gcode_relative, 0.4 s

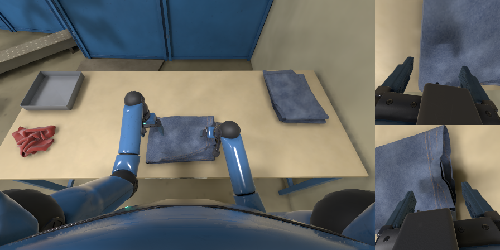R 478 -118 883, 39 15 -91, 0 -99 -16, 91. L 489 174 877, -16 -17 -97, 0 -99 17, 91. Base. Head 0 60. Camera 97 0 1641, 50 0 -87, 0 -100 0

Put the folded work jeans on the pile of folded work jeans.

T1 G91 G1 X2.6 Y1.7 Z-13.8
T2 G91 G1 X-0.4 Y-3.1 Z-13.0 A0.4 B3.4 C-0.5 S90.5
